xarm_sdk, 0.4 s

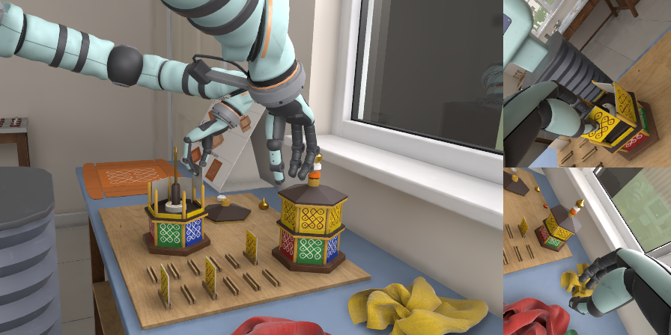R 452 -290 270, 0 0 -100, 90 43 0, 23, tips 13 21 105, 18 57 105, 3 57 105. L 465 117 171, -4 -2 -100, 100 3 -4, 0, tips 13 -36 105, 17 -46 105, 4 -45 106. Base. Camera 172 -770 415, 41 88 -25, 91 -42 3
right.set_servo_cartesian([452.0, -290.3, 269.8, 179.9, -0.1, 115.5])
right.set_gripper_position(243)
right.move_thumb(12.6, 21.5, 104.7)
right.move_index(18.1, 57.2, 105.0)
right.move_middle(2.9, 57.0, 104.9)
left.set_servo_cartesian([464.7, 117.3, 170.9, -177.7, 0.8, 91.9])
left.set_gripper_position(0)
left.move_thumb(12.5, -35.7, 104.6)
left.move_index(17.2, -46.0, 105.3)
left.move_middle(4.1, -45.3, 105.8)
base.move(0.0, 0.0, 0.0)

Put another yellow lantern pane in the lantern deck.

right.set_servo_cartesian([452.2, -290.6, 269.7, 179.9, -0.1, 115.5])
right.move_thumb(12.7, 21.0, 103.8)
right.move_index(18.1, 58.1, 104.9)
right.move_middle(3.0, 57.6, 104.9)
left.set_servo_cartesian([464.7, 117.7, 138.9, -177.5, 0.8, 85.5])
left.move_thumb(12.9, -47.0, 100.6)
left.move_index(16.7, -39.9, 102.8)
left.move_middle(4.1, -40.7, 103.6)
base.move(0.1, 0.0, 0.0)
